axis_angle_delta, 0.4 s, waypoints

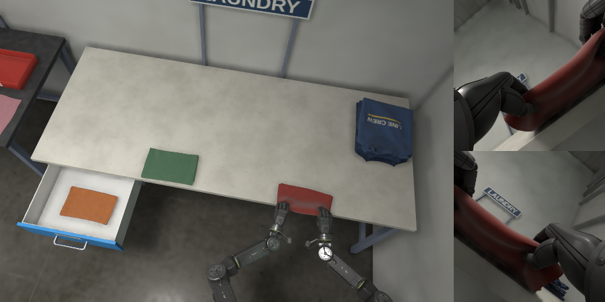R 675 -80 849, 89 15 -43, 42 7 91, 3, tips 13 35 102, 13 51 105, 3 50 105, -10 44 102, -23 46 92. L 676 77 848, 89 -16 -42, -42 7 -91, 3, tips 13 -29 106, 18 -46 106, 1 -43 106, -11 -39 102, -23 -40 92. Base. Camera 97 304 2467, 45 6 -89, 18 -98 2

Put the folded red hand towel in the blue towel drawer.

right position: 0.7 0.0 3.3; rotation: -0.17 0.99 -0.01 13.1; gripper: 0.0; thumb: 0.3 2.5 -1.4; index: 0.3 -1.9 -0.8; middle: 0.1 -0.9 -0.4; ring: 0.0 -0.3 -0.1; little: 0.0 -0.1 0.0
left position: 0.6 0.0 3.3; rotation: 0.22 0.98 0.01 13.0; gripper: 0.0; thumb: 0.4 -3.6 -1.9; index: -0.2 2.3 -1.1; middle: 0.4 1.1 -0.6; ring: 0.1 0.4 -0.2
base: 0.0 0.0 0.0
